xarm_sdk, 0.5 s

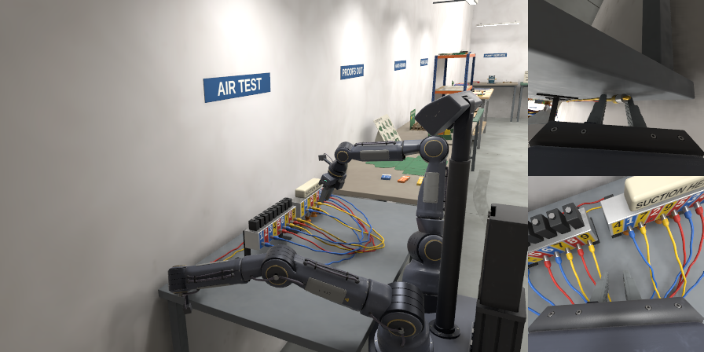R 480 -297 197, 41 -11 -91, -26 -97 0, 24. L 755 224 16, 43 -73 -53, 86 51 0, 32. Base. Camera -114 1181 746, 49 -83 -27, -86 -50 -4
right.set_servo_cartesian([479.7, -296.7, 196.5, -180.0, -25.0, -15.0])
right.set_gripper_position(187)
left.set_servo_cartesian([754.5, 224.2, 15.7, -179.8, 57.9, 120.6])
left.set_gripper_position(250)
base.move(0.0, 0.0, 0.0)

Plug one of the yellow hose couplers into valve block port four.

right.set_servo_cartesian([479.7, -296.6, 196.5, -180.1, -25.0, -15.0])
left.set_servo_cartesian([744.5, 224.6, 15.7, -179.9, 58.0, 120.5])
left.set_gripper_position(3)
base.move(0.0, -0.1, 0.0)
